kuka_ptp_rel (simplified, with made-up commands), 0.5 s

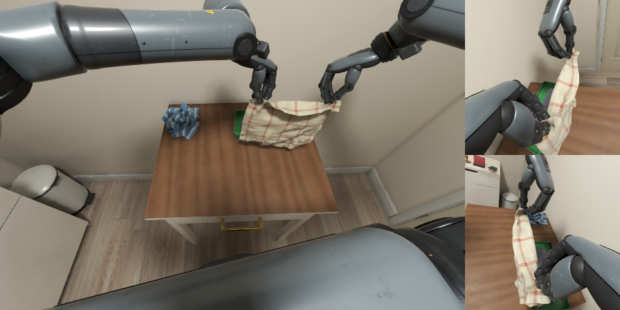R joints -15 107 17 109 129 -62 -25, 469 -378 1086, -22 8 -97, 75 65 -11, 0, tips 17 45 121, 24 54 123, 6 56 124, -13 51 121. L joints 101 30 -83 92 99 -51 30, 509 -186 1089, -23 1 -97, -53 84 14, 0, tips 18 -43 121, 24 -57 124, 6 -57 123, -13 -53 121. Torso joints 695. Base. Head -13 56. Camera 119 -16 1438, 54 -12 -83, -22 -98 0

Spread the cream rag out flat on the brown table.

R: PTP_REL {A1 0.03, A2 0.06, A3 -0.07, A4 -0.02, A5 0.06, A6 0.04, A7 -0.04}
